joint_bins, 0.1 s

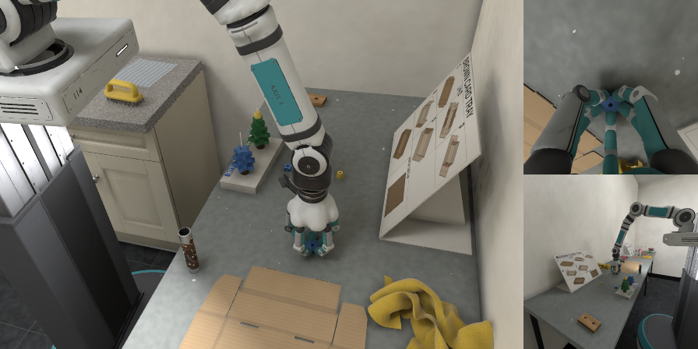R joints 2 68 90 1 22 5, 590 -18 815, 0 1 -100, 99 -14 0, 21, tips 0 -18 146, 17 -6 146, 11 15 146, -11 16 146, -18 -6 146. Torso joints 867. Base. Camera 670 -678 1568, -20 74 -64, 98 21 -7

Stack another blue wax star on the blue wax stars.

128 126 130 128 128 128 9 128 128 128 128 128 129 128 128 128 128 128 128 128 128 128 128 128 128 128
